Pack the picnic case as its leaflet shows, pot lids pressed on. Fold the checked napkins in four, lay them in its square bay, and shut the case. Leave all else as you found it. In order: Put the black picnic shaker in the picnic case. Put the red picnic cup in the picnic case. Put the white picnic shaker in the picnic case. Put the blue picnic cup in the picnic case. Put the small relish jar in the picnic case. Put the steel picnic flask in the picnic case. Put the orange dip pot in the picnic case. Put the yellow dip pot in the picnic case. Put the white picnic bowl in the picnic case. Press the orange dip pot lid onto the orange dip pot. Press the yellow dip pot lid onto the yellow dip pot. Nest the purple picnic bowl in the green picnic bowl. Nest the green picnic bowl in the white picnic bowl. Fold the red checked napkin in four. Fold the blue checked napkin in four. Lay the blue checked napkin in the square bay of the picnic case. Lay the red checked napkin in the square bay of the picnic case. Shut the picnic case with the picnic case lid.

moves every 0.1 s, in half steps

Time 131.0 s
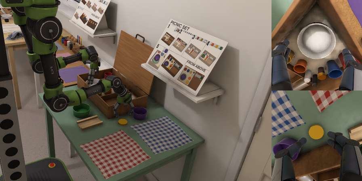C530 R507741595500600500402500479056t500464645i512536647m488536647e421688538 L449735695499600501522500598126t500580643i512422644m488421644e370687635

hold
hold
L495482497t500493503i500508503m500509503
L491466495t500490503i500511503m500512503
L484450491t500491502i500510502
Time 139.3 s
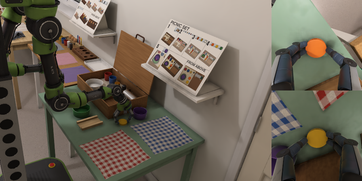C530 R507754595500600500402500479048t500467645i512532646m488533647e423688539 L389755670500600500522500598048t500532645i512467646m488466646e323677598

R499490497 L500490500
R499480497 L500480500
R499468497 L500468500
R498462499 L500460500
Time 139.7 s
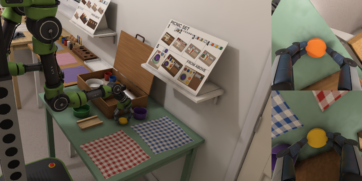C530 R507751595500600500402500479048t500467645i512532646m488533647e422688539 L390751670500600500522500598048t500532645i512468646m488466646e322677598

R499456497 L500450500
R501450498 L503440499
R500448500 L513430500
R497446501 L529424502
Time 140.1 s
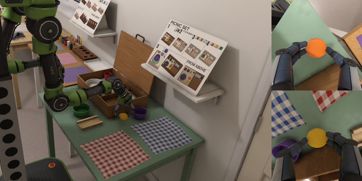C530 R508742595500600500402500479048t500467645i512532646m488533647e422688539 L391740670500600500522500598048t500532645i512468646m488466646e321676598

R495448502 L557424503
R494448503 L583428506
R491448504 L605438507498502499500
R489450508 L616448508498504499500
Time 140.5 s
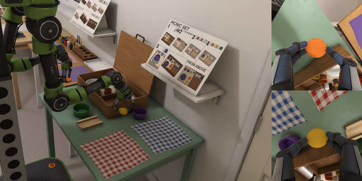C530 R507734596500600500402500479048t500467645i512532646m488533647e422688539 L404729671500600500522500597048t500532645i512468646m488466646e327682609

R489454508 L622460506498506499500
R488458505 L622468505500510500500
R489462503 L625478504500514500500
R489468503 L626486502500518500500
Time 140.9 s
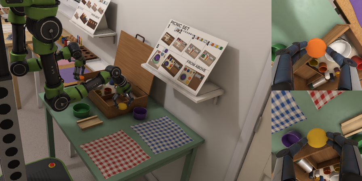C530 R505725597500600500402500479048t500467645i512532646m488533647e422688539 L430723672500600500529500596048t500532645i512468646m488466646e345687622

R494480503 L628494503500522500500
L628498503498522499500
L627502505499522497500
R498498499 L623504503499518497500
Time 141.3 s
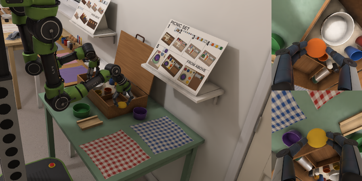C530 R504724598500600500402500479048t500467645i512532646m488533647e422688540 L450723672499600500540501591048t500532645i512468646m488466646e364688630

L612514503501514498500
L598520503501508498500
L580526502501504498500
L564528500
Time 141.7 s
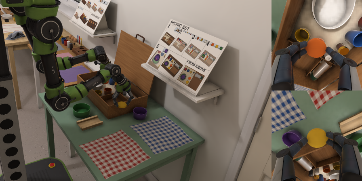C530 R504724598500600500402500479048t500467645i512532646m488533647e422688540 L469726673499600500546500589048t500532645i512468646m488466646e380685634

L543534500
L527536501
L513534500
L504528500
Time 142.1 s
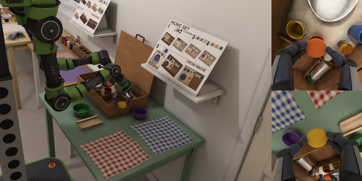C530 R504724598500600500402500479048t500467645i512532646m488533647e422688540 L476733673500600500547500589048t500532645i512468646m488466646e385683635

L500518500
L498508499
hold
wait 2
L498502499
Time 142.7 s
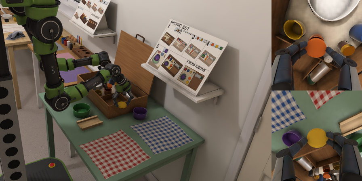C530 R504724598500600500402500479048t500467645i512532646m488533647e422688540 L476735673500600500547500589048t500532645i512468646m488466646e385683635

L498506499
L498508499
L498508499
L498508499
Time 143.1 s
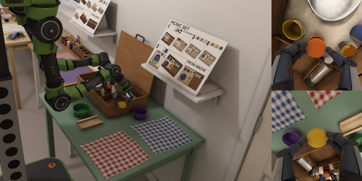C530 R504724598500600500402500479048t500467645i512532646m488533647e422688540 L476736673500600500547500589048t500532645i512468646m488466646e385683634

L498510499
L498510499
L498508499
L498508499
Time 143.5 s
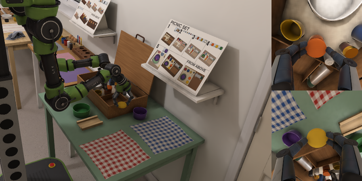C530 R504724598500600500402500479048t500467645i512532646m488533647e422688540 L476738673500600500546500589048t500532645i512468646m488466646e385683634

L498508499
L498508499
L498508499
L498508499
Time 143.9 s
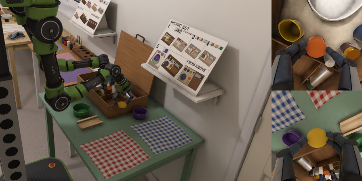C530 R504724598500600500402500479048t500467645i512532646m488533647e422688540 L476740673500600500547500589048t500532645i512468646m488466646e385683634

L498510499
L498498499
hold
hold
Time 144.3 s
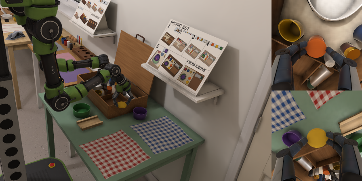C530 R504723597500600500402500479048t500467645i512532646m488533647e422688540 L476740673500600500547500589048t500532645i512468646m488466646e385683635

hold
hold
hold
L497500501t500485497i500513497m500514497
L497506501t500477494i500519495m500521495
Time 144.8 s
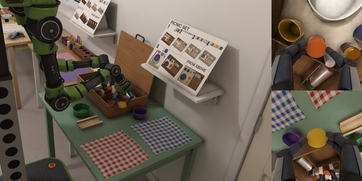C530 R504723597500600500402500479048t500467645i512532646m488533647e422688540 L476740673500600500547500589048t500532645i512468646m488466646e385683634

L497510501t500476493i500520495
L498512499m500521495
L498514499
L498516499
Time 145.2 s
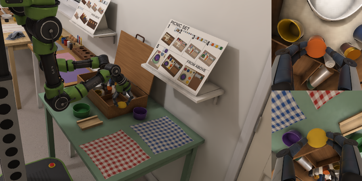C530 R504723597500600500402500479048t500467645i512532646m488533647e422687540 L476741673500600500547500589047t500532645i512468646m488467646e385683635

hold
L497516501
hold
Lt500475492m500520496
hold
L496518498
hold
L496516498
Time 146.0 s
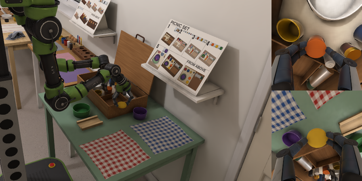C530 R504723597500600500402500479048t500467645i512532646m488533647e423687540 L477741673500600500547500588047t500531644i512467646m488466646e385683635

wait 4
L498504499t500479494i500517497m500518497
L496508498t500482495i500516497m500516497
L496506498t500483496i500514498m500515498
L496502498t500485497i500513498m500514498
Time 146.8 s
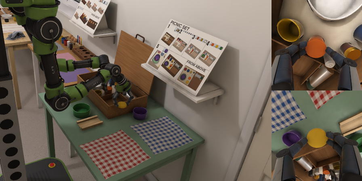C530 R504724598500600500402500479048t500467645i512532646m488533647e423688540 L477741673500600500547500589047t500531644i512467646m488466646e385683635

L496498498m500513498
L496496498t500486497i500512498
Lm500512498
Li500511498
Lt500486497
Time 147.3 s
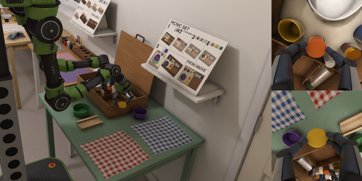C530 R504724598500600500402500479048t500467645i512532646m488533647e422688540 L476740673500600500547500589048t500532645i512467646m488466646e385683634

hold
Lt500487497
L499496502m500511498
L499494502
L498490499
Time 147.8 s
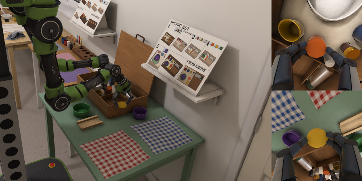C530 R504723598500600500402500479048t500467645i512532646m488533647e422688540 L476740673500600500547500589048t500532645i512467646m488466646e385683635

L498488499
L498486499
L498490499
hold
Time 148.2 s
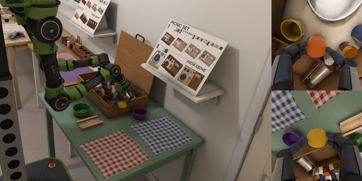C530 R504723598500600500402500479048t500467645i512532646m488533647e422688540 L476738673500600500546500589048t500532645i512467646m488466646e385683635

hold
hold
L498504499
L498508499
L498512499
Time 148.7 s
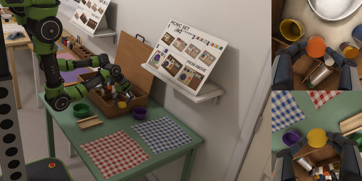C530 R504723598500600500402500479048t500467645i512532646m488533647e422688540 L476739673500600500546500589048t500532645i512467646m488466646e385683634

L498510499
L498506499
L498502499
hold
hold
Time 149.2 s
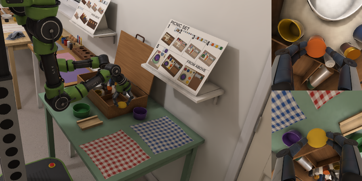C530 R504724598500600500402500479048t500467645i512532646m488533647e422688540 L476740673500600500547500589048t500532645i512467646m488466646e385683634

Lt500493499i500505499m500506499
Lt500501500i500501500m500501500
Lt500501500i500499500m500499500
Lt500502500i500497500m500497500
Lt500503500i500496500m500496500
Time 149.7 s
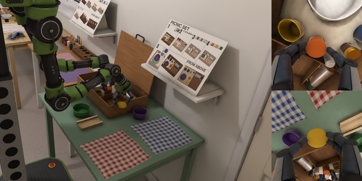C530 R504724598500600500402500479048t500467645i512532646m488533647e422688540 L476740673500600500547500589052t500534645i512466646m488465646e385683634

Lt500507500i500494500m500494500
Lm500496500
hold
hold
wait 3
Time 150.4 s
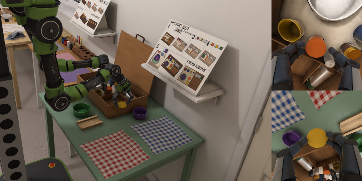C530 R504724598500600500402500479048t500467645i512532646m488533647e422688540 L476740673500600500547500589064t500541645i512460646m488460646e385683634

L497482501
L497464501
L496446500
L490440501
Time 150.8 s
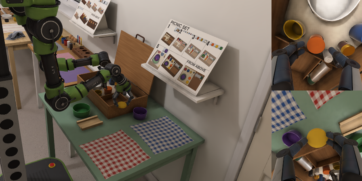C530 R504724598500600500402500479048t500467645i512532646m488533647e422688540 L476734673500600500546500589064t500541645i512460646m488460646e384683634

L467438510
R497498501 L442442519
R491496509500504500500 L411452530
R482496520500508500500 L391464534
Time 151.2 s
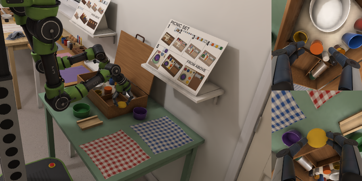C530 R504723598500600500402500479048t500467645i512532646m488533647e422688540 L468725676500600500547500589064t500541645i512460646m488460646e378685634

R473494529500514500500 L377474534
R468494538500516500500 L373480529
R463494544500520500500 L372484522500498500500
R458494552500524500500 L370490514500496500500
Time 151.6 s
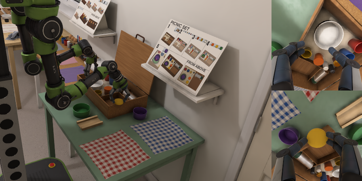C530 R498723606500600500400500491048t500467645i512532646m488533647e423687542 L442720682501600500546500589064t500541645i512460646m488460646e362688630

R450492564500528500500 L370496505499494502500
R441492575500532500500 L370500501501492503500
R434494585500536500500 L377502497501492503500
R430498592500538500500 L386502496500494500500
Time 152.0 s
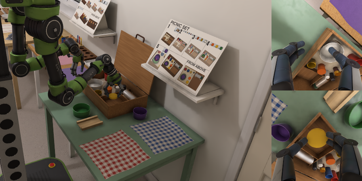C530 R489722618500600500400500508048t500467645i512532646m488533647e425686549 L422720683500600500542500591064t500541645i512460646m488460646e346687620

R430502596500538500500 L401502494500494500500
R432506597500538500500 L417502494
R434508598500538500500 L432502495502496501500
R434510598500536500500 L447502497
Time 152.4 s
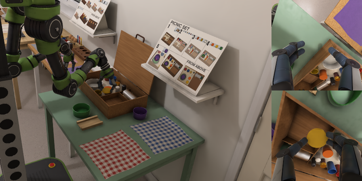C530 R475723638501600500406501535048t500467645i512532646m488533647e427682563 L405721683501600500540500592064t500541645i512460646m488460646e337684609

R435508595502534501500 L467500498
R438510589502532501500 L485498499499498502500
R446518575501528503500
R456526560499520502500 L499500497
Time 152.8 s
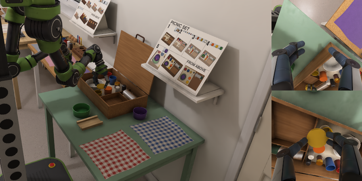C530 R465726654500600500415500552048t500467645i512532646m488533647e427676579 L402721683500600500539500592064t500541645i512460646m488460646e336684606

R470536543500512500500
R478540529
R486538517502502501500
R489532512
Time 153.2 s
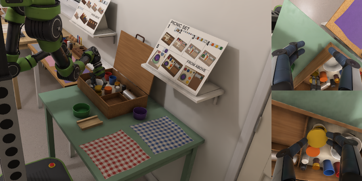C530 R461732660500600500417500555048t500467645i512532646m488533647e427671586 L402721683500600500539500592064t500541645i512460646m488460646e336684606

R494520506
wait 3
R499498497
hold
L499498497
L499496497
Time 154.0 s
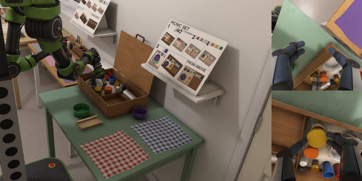C530 R461735661500600500417500555048t500467645i512532646m488533647e427671587 L402721683500600499539500592064t500541645i512460646m488460646e336684606

hold
hold
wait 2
R498502499
R496504498
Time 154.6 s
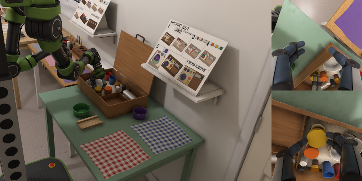C530 R461735661500600500417500555048t500467645i512532646m488533647e427671587 L402721683500600499539500592064t500541645i512460646m488460646e336684606

R496506500
R496508500
R497508501
R498508499
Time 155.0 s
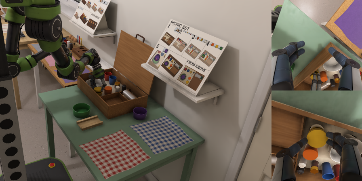C530 R460737661500600500417500555048t500467645i512532646m488533647e427670587 L402721683500600499539500592064t500541645i512460646m488460646e336684606

R499508497
R499508497
R499508497
R499508497
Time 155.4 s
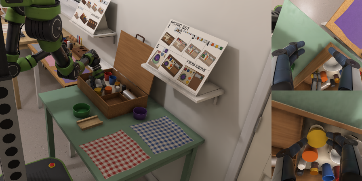C530 R460738662500600500417500555048t500467645i512532646m488533647e427670588 L402721683500600499539500592064t500541645i512460646m488460646e336684606

R499508497
R499508497
R499508497
R499510497
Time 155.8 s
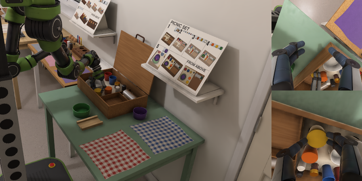C530 R460740662500600500417500555048t500467645i512532646m488533647e427670588 L402721683500600500539500592064t500541645i512460646m488460646e336684606

R499498497
hold
hold
hold
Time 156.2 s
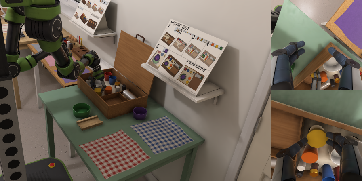C530 R460740662500600500417500555048t500467645i512532646m488533647e427670588 L402721683500600499539501592064t500541645i512460646m488460646e336684606

hold
hold
R499502497t500518496i500486498m500485497
R499506497t500524493i500481496m500480495
R499510497t500525493
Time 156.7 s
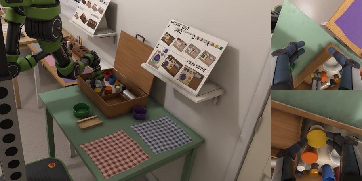C530 R460740661500600500417500555047t500468645i512532646m488532646e427670588 L402721683500600500539500592064t500541645i512460646m488460646e336684606

R499514497t500525492m500479494
R499514497i500481496m500479495
R499514497
hold
R499514497
hold
R499516497
hold
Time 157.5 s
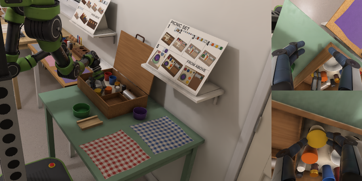C530 R460741662500600501417500555047t500468644i512532646m488532646e427669588 L402721682500600500539500592064t500541645i512460646m488460646e336684606

hold
R499514497
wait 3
R498506499t500523494m500481496
R499510497t500520495i500484497m500484497
R499508497t500518496i500485497m500485497
R499504497t500517496i500487497m500486497
R499500497t500516497i500487498m500487498
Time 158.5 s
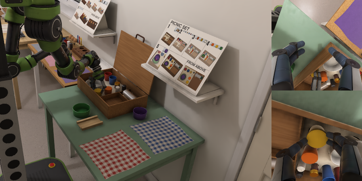C530 R460740662500600501417500555048t500467644i512532646m488532646e427670588 L402721683500600500539500592064t500541645i512460646m488460646e336684606

R499496497t500515497i500488498m500488498
R499492497i500489498
R499488497m500488498
R499486497t500514497
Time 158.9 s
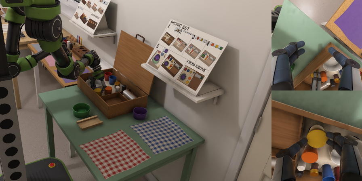C530 R460739662500600500417500555048t500467645i512532646m488533647e427670588 L402721683500600499539501592064t500541645i512460646m488460646e336684606

R497488496
R499490497m500489498
Ri500489498
hold
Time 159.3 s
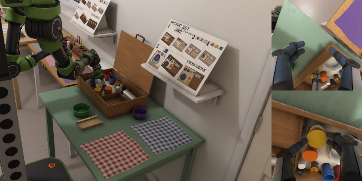C530 R460738661500600500417500555048t500467645i512532646m488533647e427670587 L402721683500600500539500592064t500541645i512460646m488460646e336684606

hold
R499498497
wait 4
R499502497
R499508497
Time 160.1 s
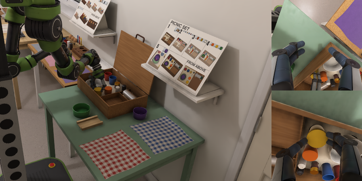C530 R460738661500600500417500555048t500467645i512532646m488533647e427670587 L402721683500600499539500592064t500541645i512460646m488460646e336684606

R498510499
R498510499
hold
hold
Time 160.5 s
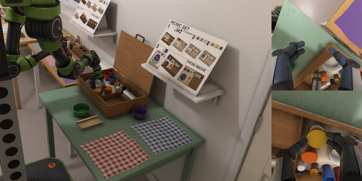C530 R460740662500600500417500555048t500467645i512532646m488533647e427670588 L402721683500600499539500592064t500541645i512460646m488460646e336684606

R499500497
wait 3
Rt500510499i500492499m500492499
Rt500503500i500497500m500497500
Rt500499500i500501500m500501500
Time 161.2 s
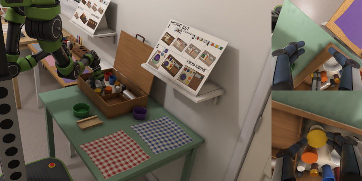C530 R460740661500600500417500555049t500467645i512532647m488533647e427670588 L402721683500600499539500592064t500541645i512460646m488460646e336684606

Rt500498500i500502500m500502500
Rt500497500i500503500m500503500
Rt500497500i500504500m500504500
Rt500494500i500507500m500506500
hold
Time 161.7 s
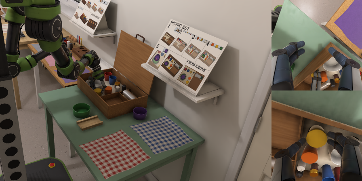C530 R460740662500600500417500555059t500462645i512537647m488538647e427670588 L402721683500600499539500592064t500541645i512460646m488460646e336684606

hold
hold
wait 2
R501488498t500492501i500508500m500508500 Lt500508500i500491500m500492500
R501478498t500483501i500516500m500517500 Lt500517500i500483500m500483500
